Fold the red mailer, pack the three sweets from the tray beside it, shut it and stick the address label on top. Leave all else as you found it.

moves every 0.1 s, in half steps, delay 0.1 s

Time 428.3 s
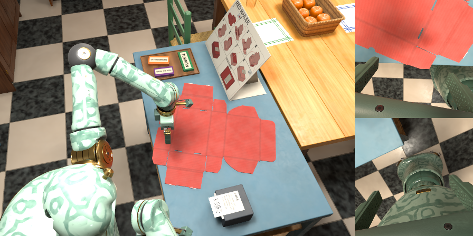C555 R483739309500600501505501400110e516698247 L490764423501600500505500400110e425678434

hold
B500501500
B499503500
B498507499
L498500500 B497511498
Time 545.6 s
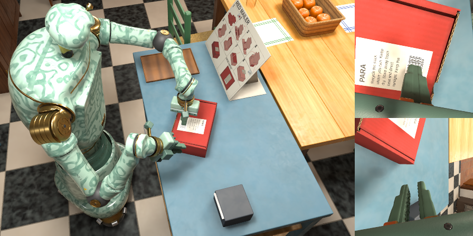C555 R503761399567566533560425529014e426781363 L506784443497599486403500525000e483735519

hold
hold
hold
R502500500
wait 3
R502500500500500502536 L500500500500500500540e498508500
L500484502500500500540
L501448508500500500536
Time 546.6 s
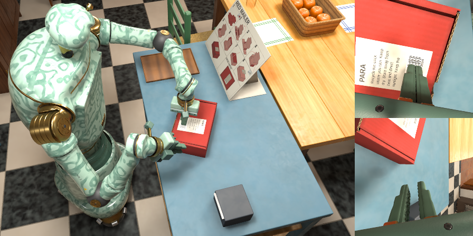C555 R503761399567567533560426529040e427781362 L506784443497599487403500525030e483735519

L499414518
L498414548
L500428582
L500446606500500502500
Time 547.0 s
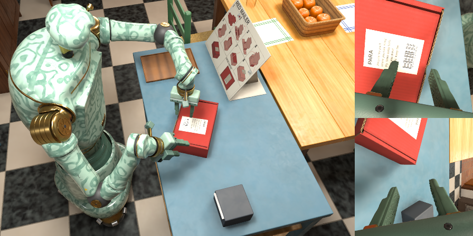C555 R503761399567567533560426529050e427781362 L506768450497599486403501525050e484724529

R498498502 L498458614
L498466610
L498470602
L499474590
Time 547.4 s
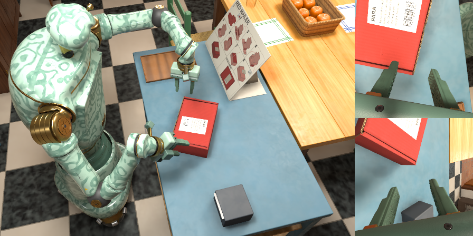C555 R503761399567567533560426529050e427781362 L507759474497599486403501525050e477719549

L499478572
L499488540
L499496514
hold
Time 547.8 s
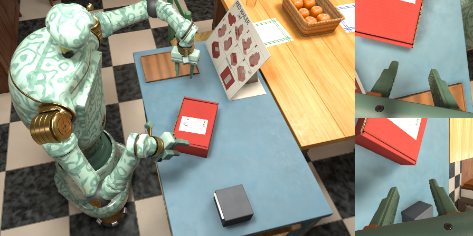C555 R503761399567567533560426529050e427781362 L507755487497599486403501525050e473717556

hold
hold
hold
hold
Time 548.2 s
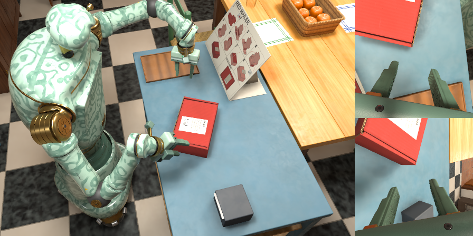C555 R503761399567567533560426529050e427781362 L507755487497599487403500525050e473717556

R498500500
hold
hold
R498498500
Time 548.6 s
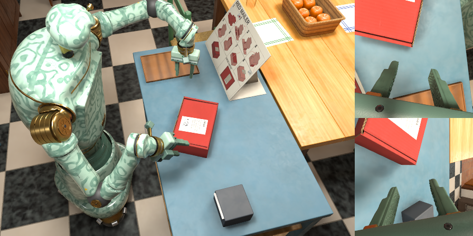C555 R503761399567567533560426529050e427781362 L507755487497599487403500525050e473717556

done
